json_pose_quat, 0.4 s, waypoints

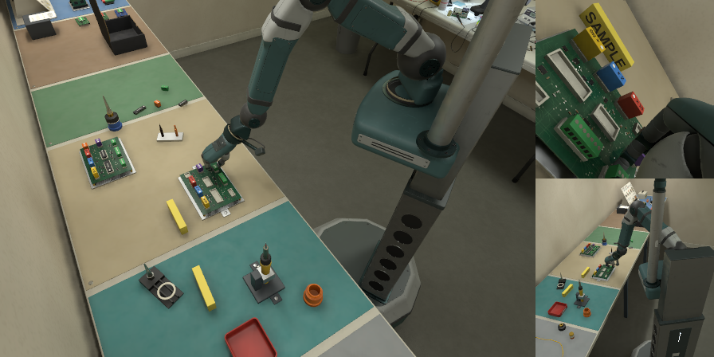R 495 335 34, 26 -14 -96, 52 86 1, 0, tips 14 36 123, 16 56 124, 7 45 63. Base. Camera -47 902 849, 35 -57 -75, -85 -53 1
{"arm": {"position": [0.495, 0.335, 0.034], "rotation": [0.145, 0.267, 0.952, -0.034], "gripper": 0.000, "thumb": [0.014, 0.036, 0.123], "index": [0.016, 0.056, 0.124], "middle": [0.007, 0.045, 0.063]}, "base": [0.000, 0.000, 0.000]}

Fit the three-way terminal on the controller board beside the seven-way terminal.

{"arm": {"position": [0.495, 0.335, 0.025], "rotation": [0.142, 0.266, 0.953, -0.038], "thumb": [0.021, 0.075, 0.102], "index": [0.024, 0.020, 0.100], "middle": [0.007, 0.045, 0.062]}}
